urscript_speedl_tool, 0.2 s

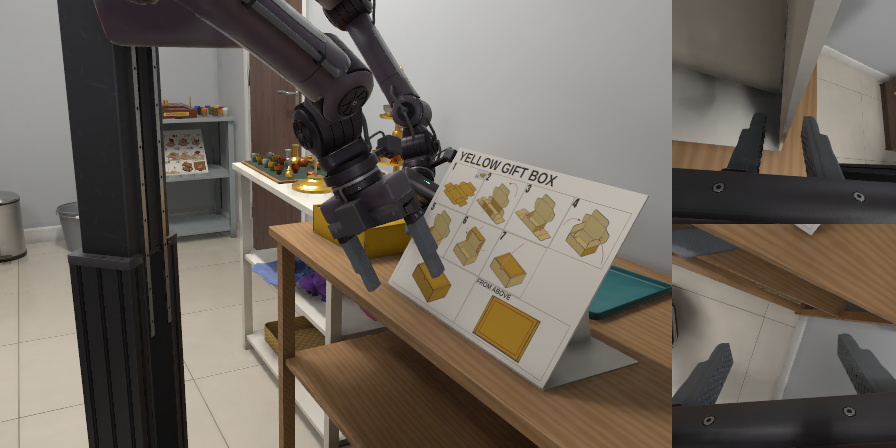R 87 275 715, 46 88 -9, 71 -42 -56, 90. L 167 350 1138, -6 67 -74, -79 -49 -37, 30. Base. Camera 456, 1 28 96, 100 -2 0

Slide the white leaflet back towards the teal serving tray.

speedl(in_tool([0.000, 0.000, 0.000, 0.00, 0.00, 0.00]), a=5) # right
rq_move(46) # right
speedl(in_tool([-0.001, 0.000, -0.035, 0.00, 0.00, 0.00]), a=5) # left
rq_move(185) # left
set_base([0.000, 0.000, 0.00])
